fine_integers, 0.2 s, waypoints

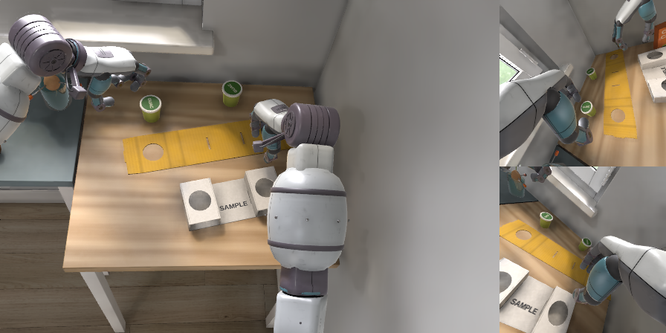R 699 -191 135, 0 0 -100, 83 55 0, 52, tips 22 22 153, 30 94 155, 6 94 154. L 671 144 178, 4 -4 -100, -86 50 -5, 27, tips 24 -25 133, 25 -91 135, 8 -54 93. Base. Camera 74 -228 1051, 52 5 -86, 29 -95 12
69867,-19090,13454,-14858,-27646,58,5190,2155,2181,15316,2966,9439,15453,596,9384,15447,67149,14386,17825,-15632,27091,-821,2682,2362,-2541,13324,2482,-9083,13507,850,-5441,9312,0,0,0

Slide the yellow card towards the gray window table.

72370,-17795,13154,-13884,-28149,60,5204,2155,2224,15340,2962,9449,15450,594,9375,15452,65962,15468,16727,-14787,27537,-1012,2709,2372,-2511,13323,2413,-9072,13524,874,-5425,9344,5,5,0
